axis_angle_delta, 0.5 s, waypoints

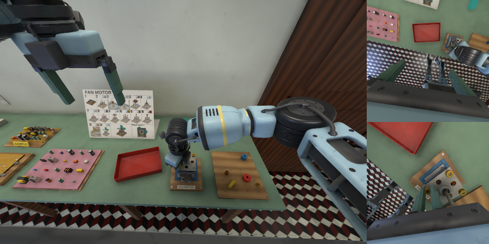R 410 30 116, 0 -1 -100, 89 -45 0, 14. L 377 212 463, 0 0 -100, 0 -100 0, 110. Base. Head 2 42. Camera 145 3 608, 74 3 -67, 3 -100 0

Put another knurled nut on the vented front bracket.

right position: 0.0 0.0 -0.4; gripper: 1.1
left position: 0.0 0.0 0.0
base: 0.0 0.0 0.0
